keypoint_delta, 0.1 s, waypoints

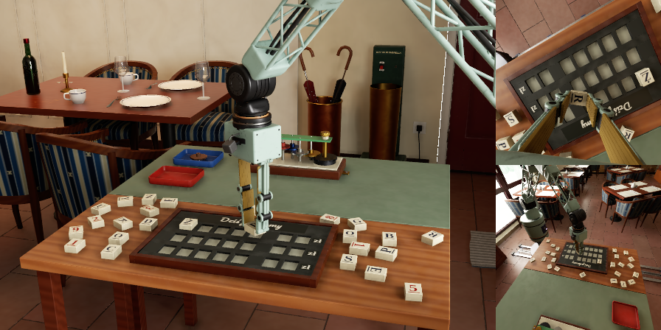R 3 612 1356, 1 100 -1, -60 1 80, 43. Base. Camera 690, -1 33 94, 100 2 0

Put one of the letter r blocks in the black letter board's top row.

R426504563449500502545498507 B500500500
